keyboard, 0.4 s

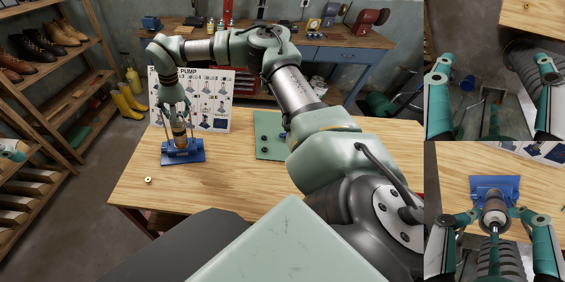R -134 432 504, 0 100 -1, 92 -1 -38, 53, tips 0 -33 146, 30 17 146, -30 17 146. L -412 245 136, 0 100 0, 82 0 57, 142, tips 0 82 147, 71 -41 147, -71 -41 147. Base. Head -35 48. Camera 640, 0 74 67, 100 0 0

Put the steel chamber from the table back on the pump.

R> z5 thumb 0 -18 5 index 20 11 7 middle -21 12 7
